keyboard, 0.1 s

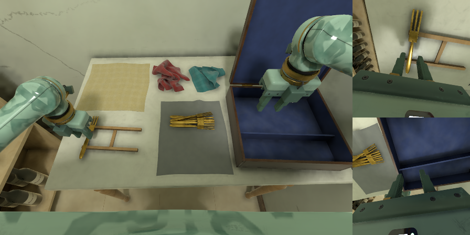R 268 397 285, 0 100 0, 100 0 -1, 40. L -312 517 255, 0 100 0, 99 0 -12, 29. Base. Head 0 58. Camera 566, 0 85 53, 100 0 0

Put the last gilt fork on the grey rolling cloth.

L> a1 f3 q1
